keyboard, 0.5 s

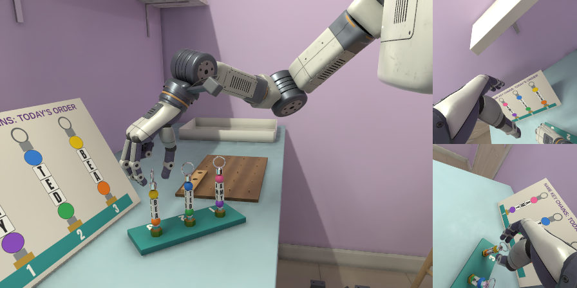R -125 221 603, 0 100 1, -84 0 -54, 33, tips 15 23 124, 24 70 125, 7 71 125, -9 40 66, -21 39 58. L -215 -132 642, 0 100 0, 98 0 -21, 96, tips 15 12 123, 21 -106 124, 4 -106 125, -13 -107 122, -28 -104 102. Camera 364, 0 26 97, 100 2 0

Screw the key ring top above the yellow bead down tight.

R> s1 i1 q57
